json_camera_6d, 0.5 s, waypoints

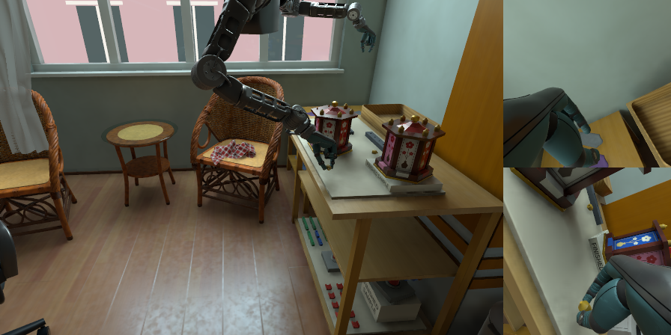R 287 -6 1171, 17 98 -10, 95 -14 27, 4, tips 15 34 124, 15 62 125, 7 44 69, -10 40 61. L 660 -677 1777, 0 88 47, -97 12 -23, 14, tips 15 -26 124, 15 -68 126, 6 -44 74, -10 -40 66. Base. Camera 1375, 0 -88 -47
{"right": {"position": [0.287, -0.006, 1.171], "rotation": [-0.255, 0.139, 0.957, 0.952, -0.140, 0.274], "gripper": 0.004, "thumb": [0.015, 0.034, 0.124], "index": [0.015, 0.062, 0.125], "middle": [0.007, 0.044, 0.069], "ring": [-0.010, 0.040, 0.061]}, "left": {"position": [0.660, -0.677, 1.777], "rotation": [0.257, 0.454, -0.853, -0.966, 0.118, -0.229], "gripper": 0.014, "thumb": [0.015, -0.026, 0.124], "index": [0.015, -0.068, 0.126], "middle": [0.006, -0.044, 0.074], "ring": [-0.010, -0.040, 0.066]}, "base": [0.000, 0.000, 0.000]}

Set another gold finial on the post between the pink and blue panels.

{"right": {"position": [0.261, -0.109, 1.200], "rotation": [0.260, 0.141, 0.955, 0.944, 0.169, -0.282], "gripper": 0.000, "thumb": [0.016, 0.045, 0.121], "index": [0.017, 0.051, 0.122], "middle": [0.007, 0.044, 0.064], "ring": [-0.010, 0.041, 0.057]}, "left": {"position": [0.660, -0.677, 1.777], "rotation": [0.258, 0.454, -0.853, -0.966, 0.118, -0.229], "gripper": 0.014, "thumb": [0.015, -0.026, 0.124], "index": [0.015, -0.067, 0.126], "middle": [0.006, -0.044, 0.074], "ring": [-0.010, -0.040, 0.066]}, "base": [0.000, 0.000, 0.000]}
